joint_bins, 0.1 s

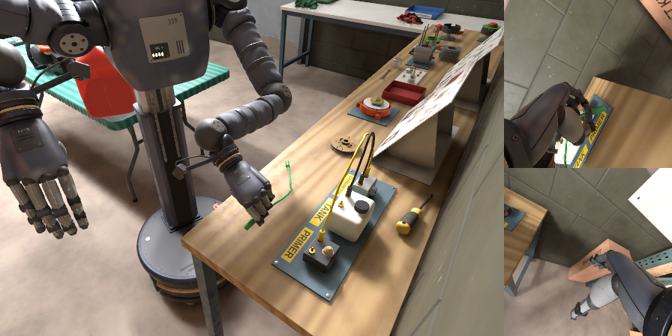R joints -26 121 19 115 82 -42 51, 523 -342 271, 0 0 -100, 100 0 0, 96, tips 15 -12 123, 21 106 124, 4 106 125, -13 107 122, -28 104 102. L joints 50 4 -68 85 -7 -86 52, 611 -24 101, 32 29 -90, -95 16 -28, 0, tips 18 -37 106, 20 -52 108, 7 -45 63, -10 -43 56, -22 -42 51. Torso joints 766. Base. Camera 977 -294 626, -64 43 -63, 56 83 0

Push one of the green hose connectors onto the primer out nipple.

128 128 128 128 128 128 128 255 128 128 128 128 128 128 128 128 128 128 128 128 128 128 128 132 129 123 122 125 132 120 1 128 128 128 128 128 128 128 128 128 128 128 128 128 128 128 128 128 128 128
